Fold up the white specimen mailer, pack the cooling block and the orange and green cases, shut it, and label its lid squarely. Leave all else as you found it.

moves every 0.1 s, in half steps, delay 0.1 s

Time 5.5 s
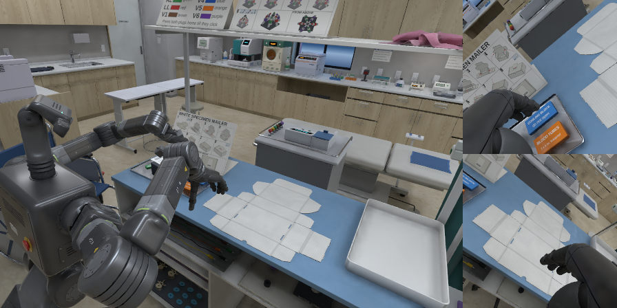C527 R487630425500600501558499582096t515488623i521606624m504606625r487607622l472604602e459602330 L455641506500600500442500419096t515512623i521394624m504394625r487393622l472396602e375621521

R499454504e517464500 L499456504e506478485
R499458504e517468500 L499460504e507484483
R499468504e517474500 L499472502e508494486
Re514490501 L499486502e512508487
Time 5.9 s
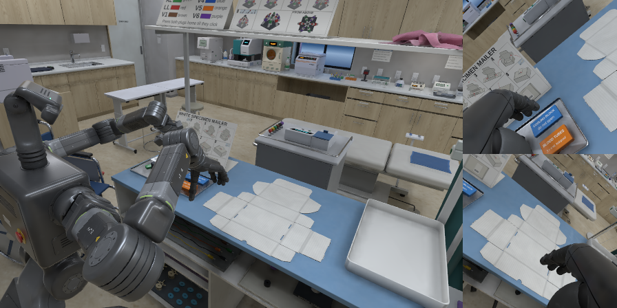C527 R487622426500600501558499582096t515488623i521606624m504606625r487607622l472604602e463595330 L455633507500600500442500419096t515512623i521394624m504394625r487393622l472396602e375617519

R499496502497500501500 Le507514492
L499502504499500502500
R499494502500500500500 L497496501
hold
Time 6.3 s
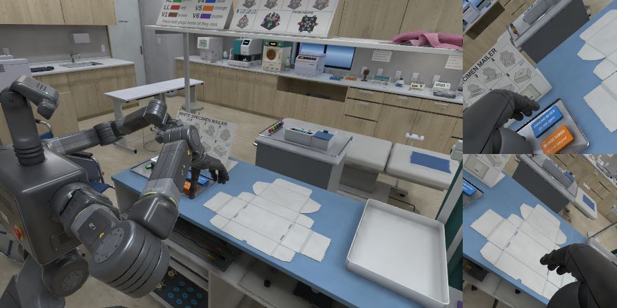C527 R488621426499600500558500581096t515488623i521606624m504606625r487607622l472604602e465593331 L456632507499600500442500419096t515512623i521394624m504394625r487393622l472396602e376619517

hold
Rt500504501i500496501m500496500r500496500l500497502 L472522517501504492500t500496501i500504501m500504500r500505500l500503502e459506533
R497498501m500495500r500495500 L447548535503510486500m500505500e415510563
Rt500504501i500495501m500495500r500495500l500497502 L427570548502514484500t500496501i500505501m500505500r500505500l500503502e383522576
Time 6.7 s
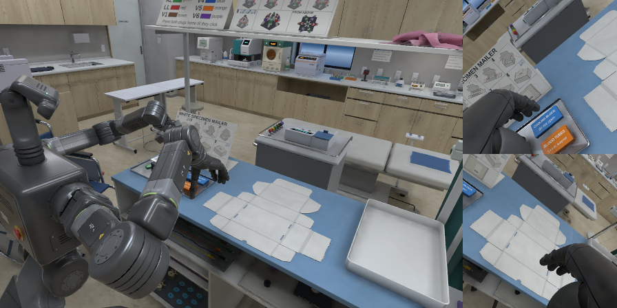C527 R488621425500600501558500582096t515490624i521603625m504604625r488604622l472603603e465593330 L453634508502600501440502420096t515510624i521397625m504396625r488396622l472397603e375619519

Rt500506500i500494500m500495500r500495500l500496502 L425572548500514483500t500494500i500506500m500505500r500505500l500504502e385540562
Rt500506500m500495500r500495500 L428570545500514483500t500494500m500505500r500505500e389556546
Rt500505500i500496500m500495500r500495500l500497501 L431570543500514483500t500495500i500504500m500505500r500505500l500503501e387564535
Rt500505500i500495500m500495500r500495500 L431568543501514486500t500495500i500505500m500505500r500505500
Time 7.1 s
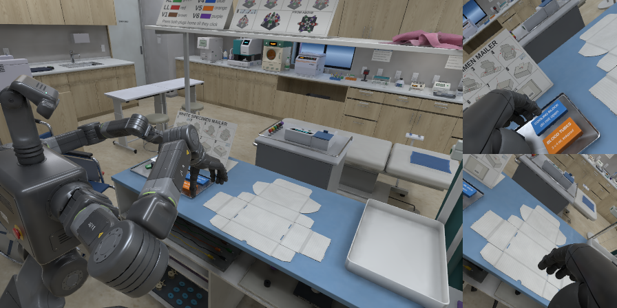C527 R487621426500600501558500582084t515497624i521596625m504597625r488597622l472598606e465593330 L440648517514599502434510426084t515503624i521404625m504403625r488403622l472402605e352626531

Rt500506500i500495500m500495500r500495500 L430570545501512486500t500494500i500505500m500505500r500505500
Rt500506500i500496500m500495500r500495500l501496502 L430568545502512484500t500495500i500504500m500505500r500505500l500504502
Rt500505500i500495500m500495500r500495500l501491504 L434564542502512484500t500495500i500505500m500505500r500505500l501509504
Rt500505500i500495500m500495500r500495500l500487503 L454542529500508489500t500495500i500505500m500505500r500505500l501514503
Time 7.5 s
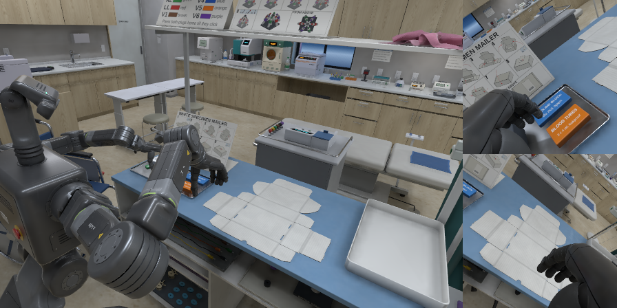C527 R487621426500600501558500582072t515504624i521590625m504591625r488591622l472595607e465594330 L427662525524597502429519432072t515497624i521410625m504409625r488409622l472405607e328638534

Rt500505500i500495500m500495500r500495500l500491501 L480518513500504496500t500495500i500505500m500505500r500505500l500509501
Rt500505500i500495500m500495500r500495500l500496500 Lt500495500i500505500m500505500r500505500l500504500
Rt500505500i500495500m500495500r500495500l500496500 Lt500495500i500505500m500505500r500505500l500504500
Rt500504500i500495500m500495500r500495500l500495500 Lt500495500i500505500m500505500r500505500l500505500
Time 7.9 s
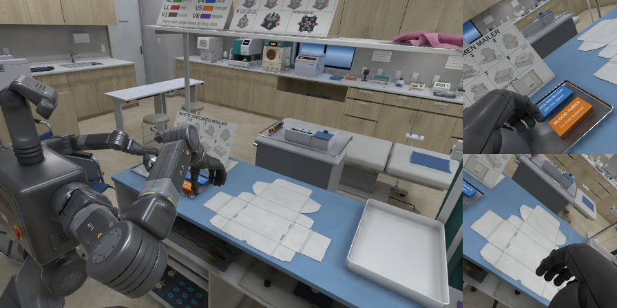C527 R487621426500600501558500582059t515510624i521584625m504585625r488585622l472584609e465594330 L423666528527596501428521434060t515490624i521416625m504415625r488416622l472416609e318642533

Rt500504500i500495500m500495500r500495500 Lt500496500i500505500m500505500r500505500
Rt500504500i500495500m500495500r500495500l500496500 Lt500496500i500505500m500505500r500505500l500504500
R494496504t500504500i500495500m500495500r500495500l500495500 L497498503t500496500i500505500m500505500r500505500l500505500
Rt500504500i500495500m500495500r500495500l500495500 Lt500496500i500505500m500505500r500505500l500505500
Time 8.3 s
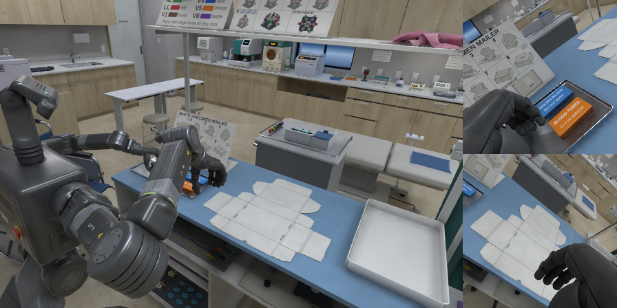C527 R487621426500600501558500582046t515515624i521576625m504578625r488577622l472576609e465594330 L423666528527596501428521434047t515485624i521424625m504422625r488423622l473424609e318642533

R497496503t500504500i500495500m500495500r500495500l500495500 L499498504t500496500i500505500m500505500r500505500l500505500
Rt500504500i500495500m500495500r500495500l500495500 L499498504t500496500i500505500m500505500r500505500l500505500
Rt500504500i500495500m500495500r500495500l500495500 Lt500496500i500505500m500505500r500505500l500505500
Rt500504500i500495500m500495500r500495500l500495500 Lt500496500i500505500m500505500r500505500l500505500
